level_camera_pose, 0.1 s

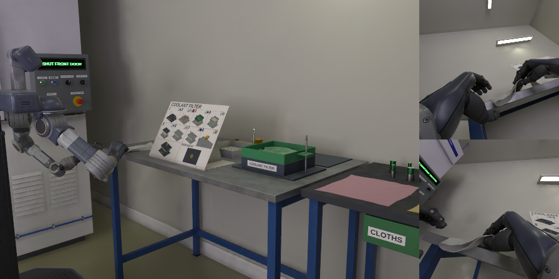R -470 386 1947, 7 22 97, 21 -96 20, 0, tips 15 43 124, 22 52 126, 6 52 126, -13 48 122, -27 49 109. L -587 419 2005, 98 17 14, -15 98 -14, 52, tips 15 -14 125, 21 -81 125, 4 -80 126, -12 -80 121, -28 -82 109. Base. Camera 1270, 0 17 99, 100 1 0
R382596737507522597521404520000t500500500i500500500m500500500r500500500l500500500 L353605751598517514485598486052t500500500i500500500m500500500r500500500l500500500 B500500500

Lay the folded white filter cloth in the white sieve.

R382596737507522597522404520000t506544471i497473485m499486492r500501500 L357605752i500500501
